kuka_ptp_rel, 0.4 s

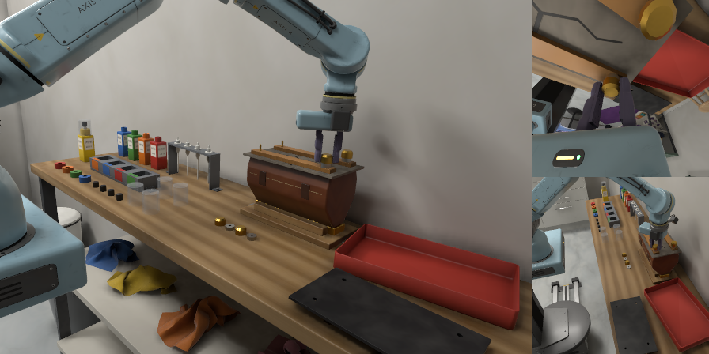R joints 15 46 -21 76 -2 71 80, 606 -272 186, 0 1 -100, 66 -75 0, 23. Torso joints 540. Base. Camera -27 -654 350, 72 63 -28, 67 -74 5

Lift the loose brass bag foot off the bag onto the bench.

PTP_REL {A1 6.02, A2 -1.32, A3 12.75, A4 0.31, A5 -10.13, A6 -1.68, A7 -42.07}
GRIP(0.0)
